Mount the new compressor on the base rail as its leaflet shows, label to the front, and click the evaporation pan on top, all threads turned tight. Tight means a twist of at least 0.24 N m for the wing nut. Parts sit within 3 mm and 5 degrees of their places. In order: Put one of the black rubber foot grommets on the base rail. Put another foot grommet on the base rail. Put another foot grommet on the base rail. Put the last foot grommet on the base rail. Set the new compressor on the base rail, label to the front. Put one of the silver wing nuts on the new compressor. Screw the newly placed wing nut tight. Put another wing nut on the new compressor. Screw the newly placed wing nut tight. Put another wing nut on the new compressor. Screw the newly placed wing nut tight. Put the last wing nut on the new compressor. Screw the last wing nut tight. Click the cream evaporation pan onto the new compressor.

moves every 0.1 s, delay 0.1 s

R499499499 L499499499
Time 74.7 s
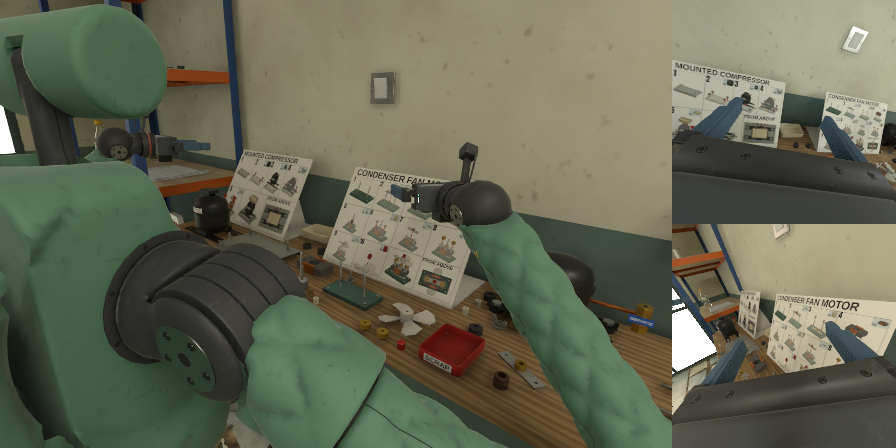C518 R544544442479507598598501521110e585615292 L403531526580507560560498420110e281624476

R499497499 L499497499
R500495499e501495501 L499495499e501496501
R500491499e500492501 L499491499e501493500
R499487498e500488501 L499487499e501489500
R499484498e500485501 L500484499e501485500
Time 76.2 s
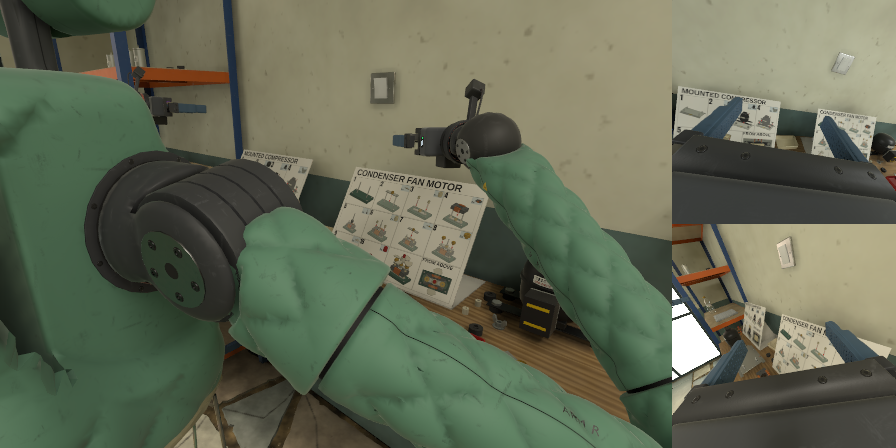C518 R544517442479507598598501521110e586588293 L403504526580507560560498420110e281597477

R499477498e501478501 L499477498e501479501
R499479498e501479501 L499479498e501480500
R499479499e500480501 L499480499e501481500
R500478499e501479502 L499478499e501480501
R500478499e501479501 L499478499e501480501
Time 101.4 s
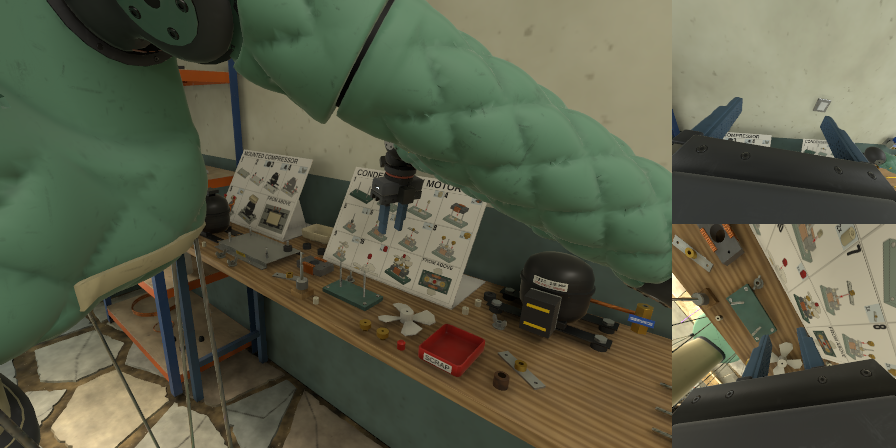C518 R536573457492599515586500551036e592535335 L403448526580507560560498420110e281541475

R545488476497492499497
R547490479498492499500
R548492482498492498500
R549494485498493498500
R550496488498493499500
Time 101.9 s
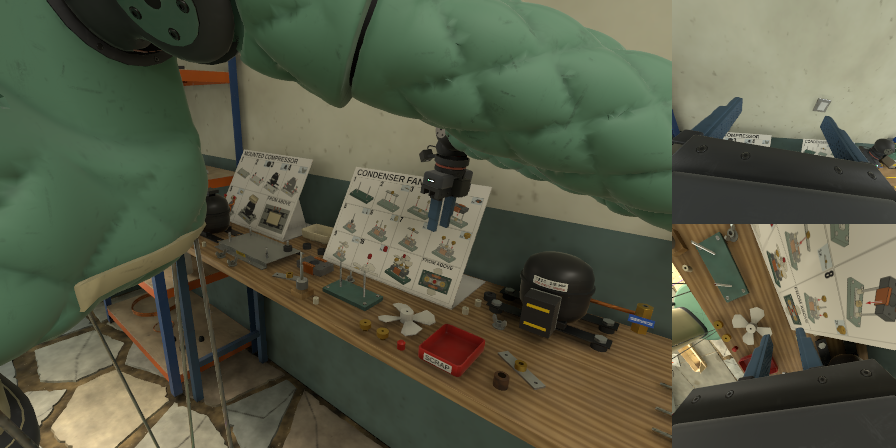C518 R562568447493599509577500563033e597520320 L403448526580507560560498420110e281541475

R551498490499493499500
R550500492499493498500
R550500492498494498500
R547500493499495498500
R541500495499496498500
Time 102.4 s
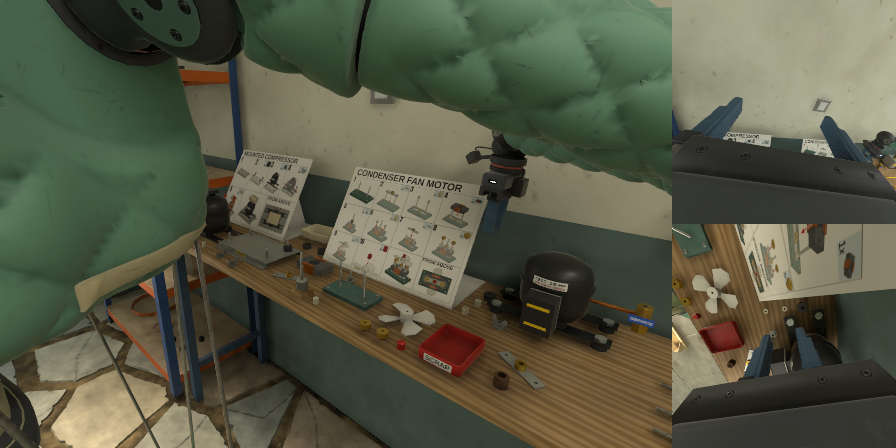C518 R590568443494600506569500572033e599513313 L403448526580507560560498420110e281541475

R533502498499497499500
R523506503
R516511508
R512515510
R510517511
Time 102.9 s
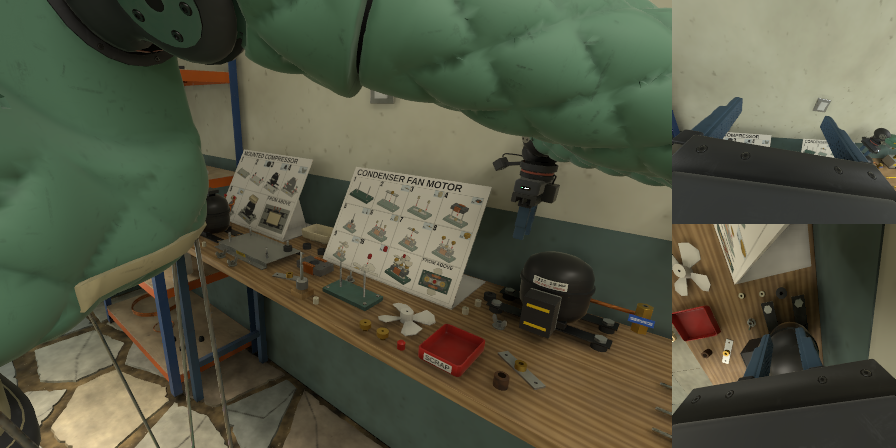C518 R603574445494600504567501574033e599515316 L403448526580507560560498420110e281541475

R508517510
R506516507
R503511504
R502504501
hold
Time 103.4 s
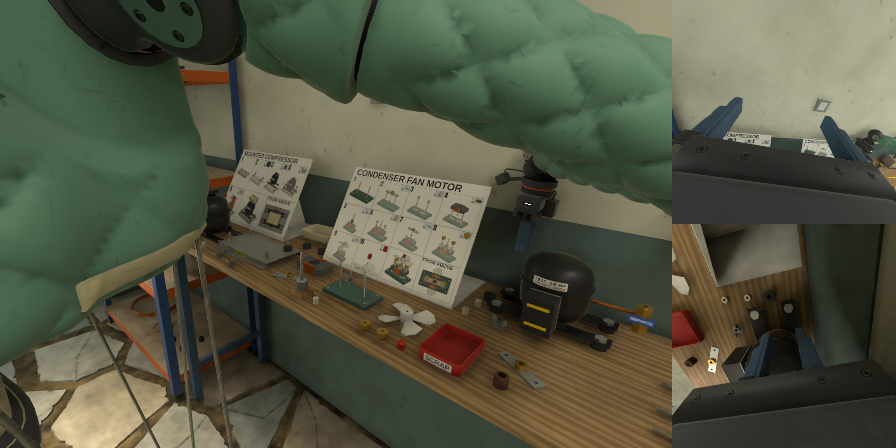C518 R607581449494600504567501574033e598519320 L403448526580507560560498420110e281541475

R499498499
hold
hold
R495504501504501504500
R491509503507502507500
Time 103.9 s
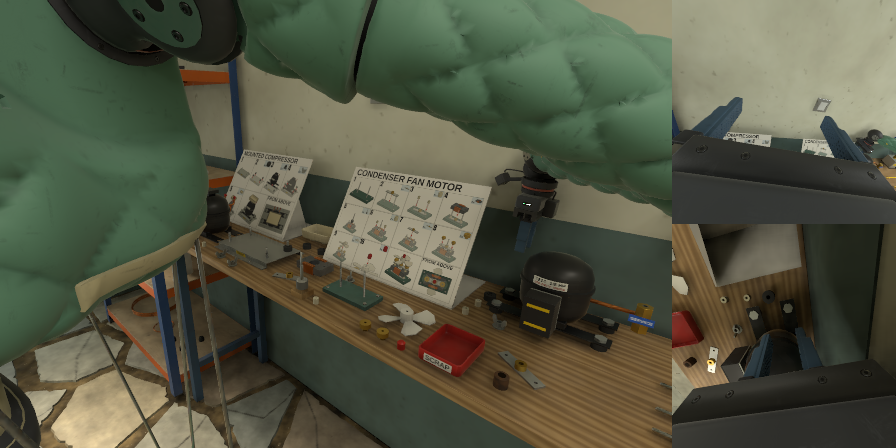C518 R606582449492599507567500574033e598519320 L403448526580507560560498420110e281541475

R490513504508503507500
R492514505507503506500
R494515505505503505500
R495514505503503504500
R496513505501504501500
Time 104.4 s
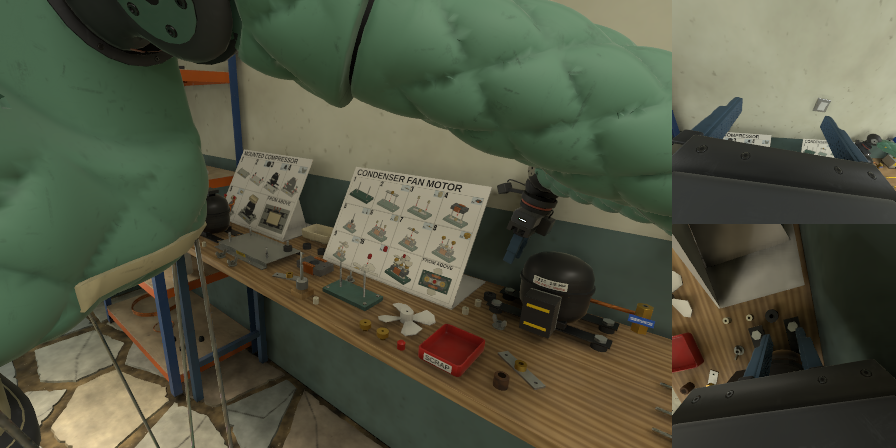C518 R602590452482597518571500570033e596523318 L403448526580507560560498420110e281541475

R497512505500504500500
R497511505499504499500
R496511505498503498500
R495511504497501497500
R493511503496500496500
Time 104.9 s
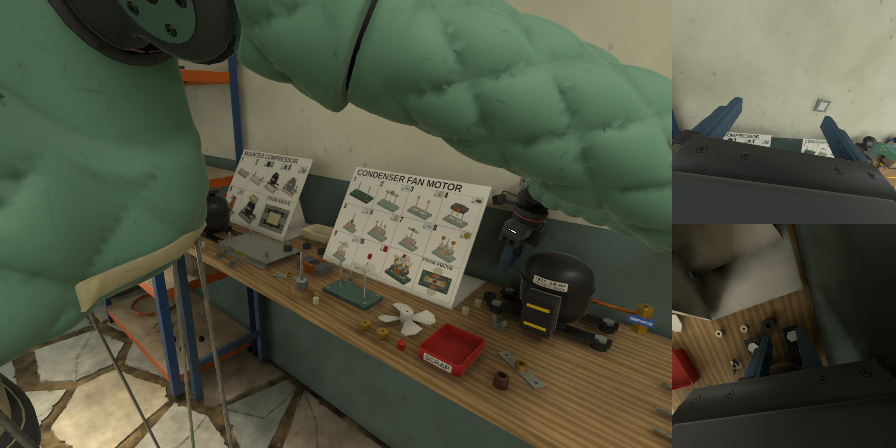C518 R600598455485598516575501566033e595527322 L403448526580507560560498420110e281541475

R492510502496499496500
R492509501496498496500
R492510499497497496500
R492510498497497497500
R492511496497498497500
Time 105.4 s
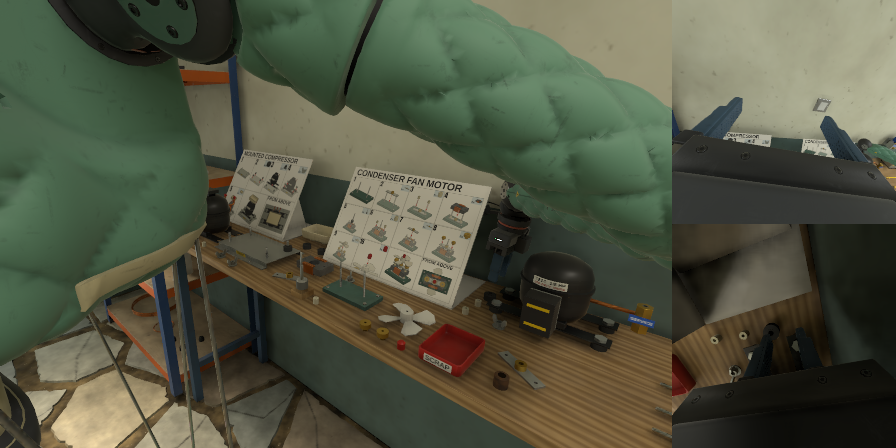C518 R596604456492599508573500569033e594530326 L403448526580507560560498420110e281541475

R493510495497498497500
R492509494497498497500
R492508494498498498500
R494509495499498499500
R496510496500498499500
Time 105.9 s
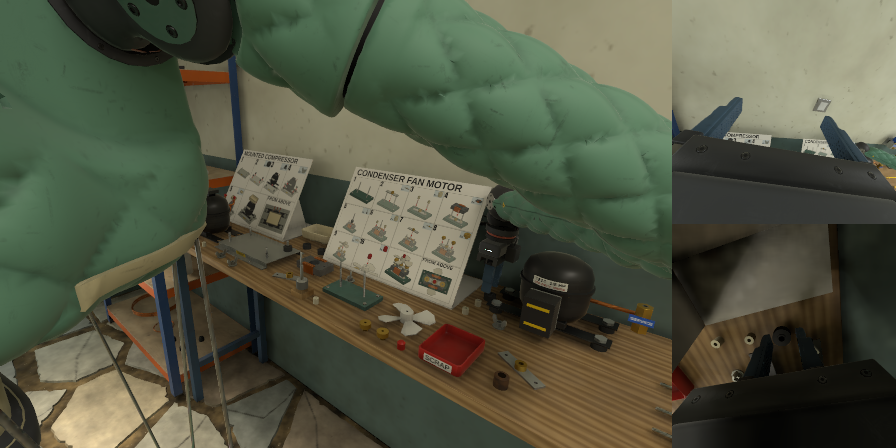C518 R593610453496600504570500571033e593532327 L403448526580507560560498420110e281541475

R497510498500497500500
R497509499501496501500
R498505500
hold
hold
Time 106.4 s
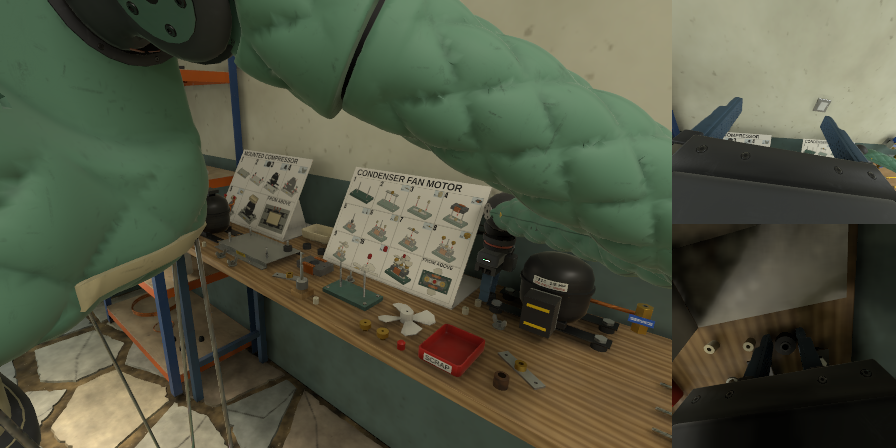C518 R592615453495600505567500574033e592534327 L403448526580507560560498420110e281541475

R500498499500500501494
hold
R500499499
hold
hold
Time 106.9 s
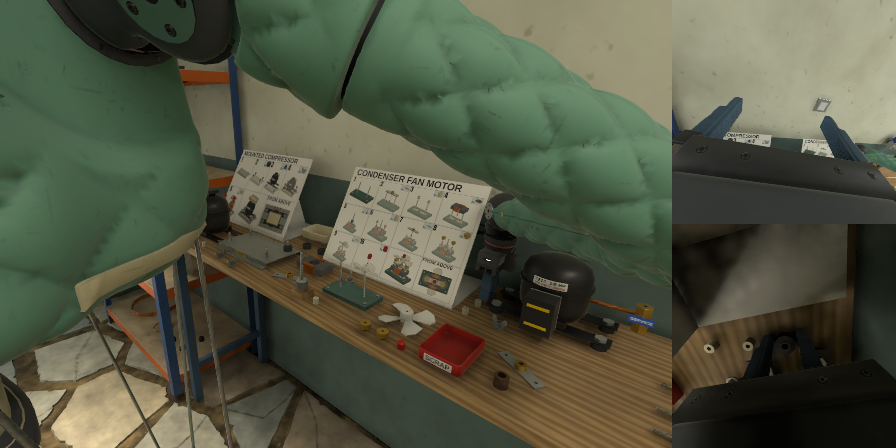C518 R592615453494600504567501574027e592534327 L403448526580507560560498420110e281541475

R499498499501500500494
hold
R500499499500500499494
hold
R499499500500500500494
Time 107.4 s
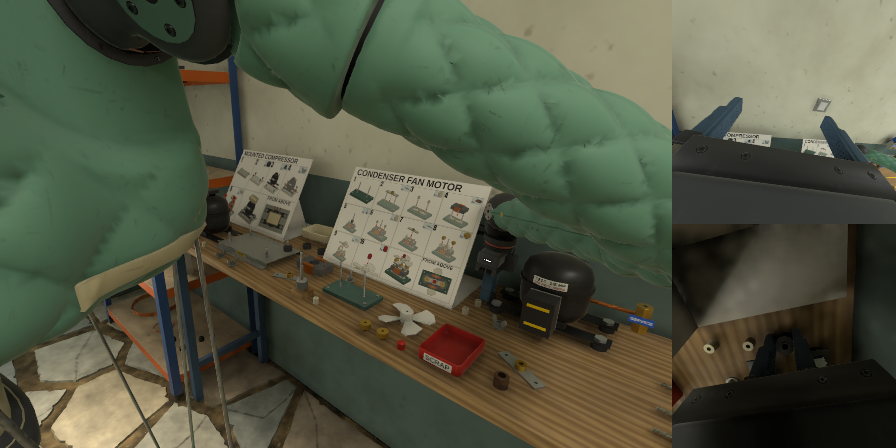C518 R592615453495600505567500574023e592534326 L403448526580507560560498420110e281541475

R500497499
R501492499499502499500
R502486499498504498504
R503485501499504499500
R504486503501503501500
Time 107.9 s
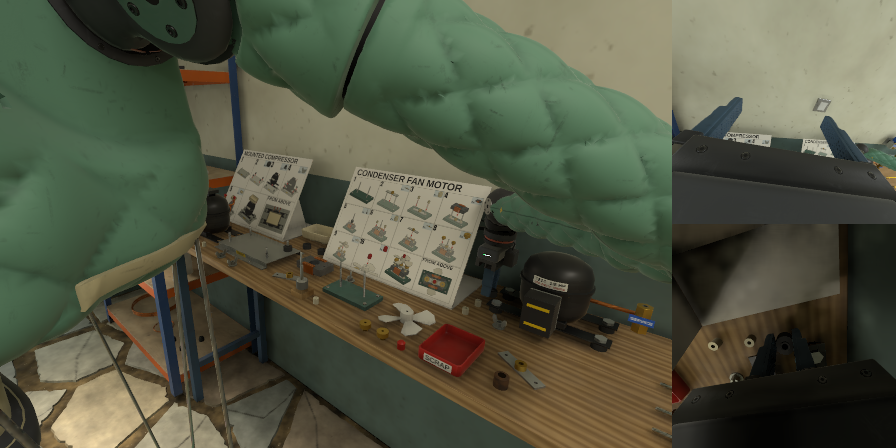C518 R593610453497600503570500571023e593532327 L403448526580507560560498420110e281541475

R506487505502502502500
R508486505503502503500
R509486504503502503500
R508486502504503503500
R507485500504503503500
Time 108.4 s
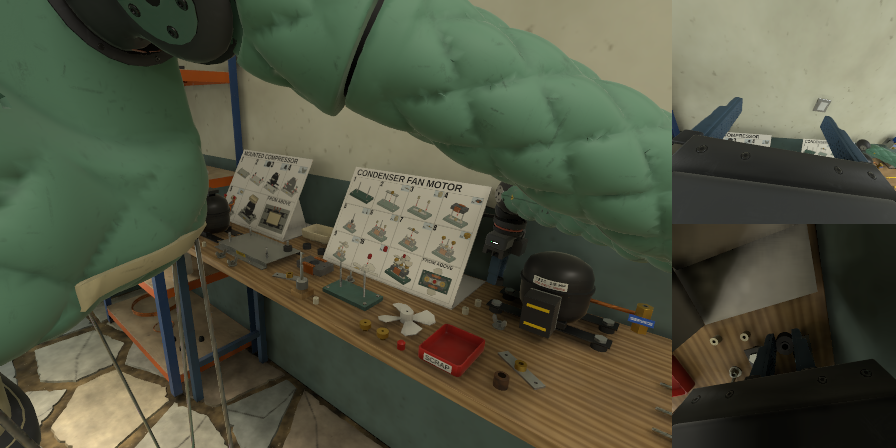C518 R597604456492599509573500568023e594530326 L403448526580507560560498420110e281541475

R507486499504503504500
R507486498505502504500
R507486497505501504500
R506486495504500504500
R504486493503498503500
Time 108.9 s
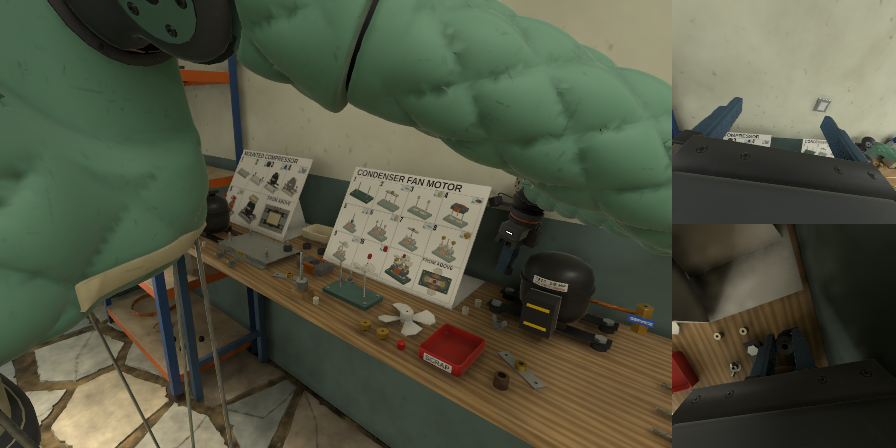C518 R601596455485597517575500566023e595526321 L403448526580507560560498420110e281541475

R502485493502497502500
R502484493501496501500
R503481492499495499500
R504479492497495496500
R506479493494496494500
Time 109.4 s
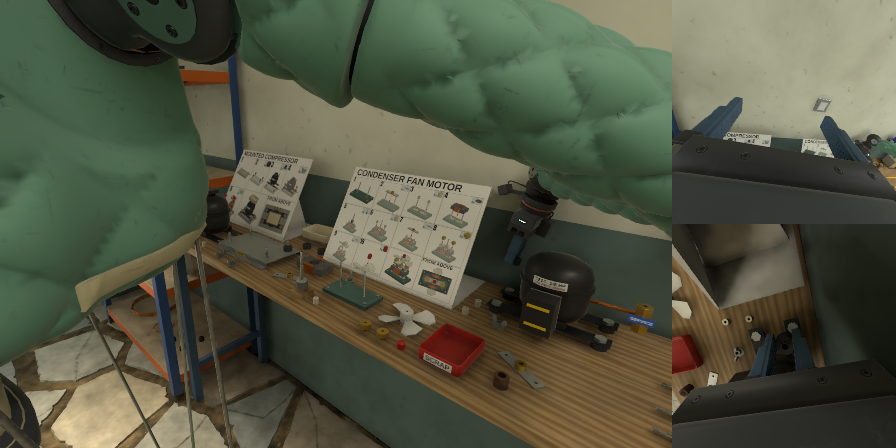C518 R603587451484597516570500572023e597521317 L403448526580507560560498420110e281541475

R507479493492497492500
R504476491493498493500
R499474490495499495500
R492475488497499497500
R487476486
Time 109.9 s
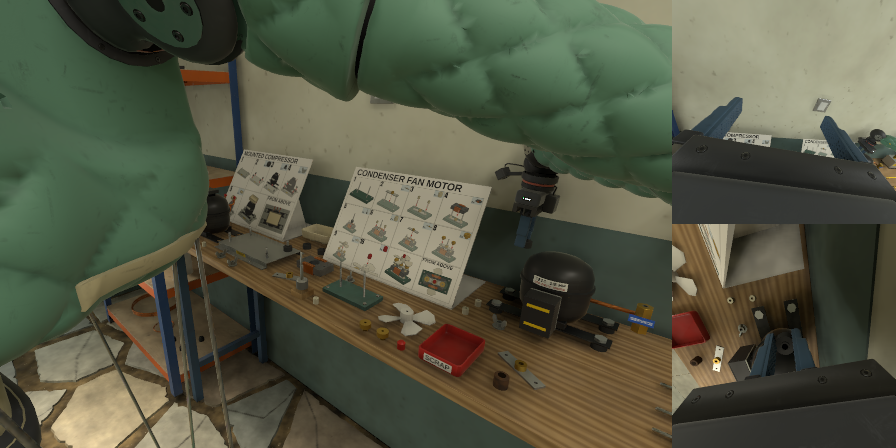C518 R604575446494600505567500574023e599515317 L403448526580507560560498420110e281541475

R485479483
R483483481
R478490477
R474495473
R478498476
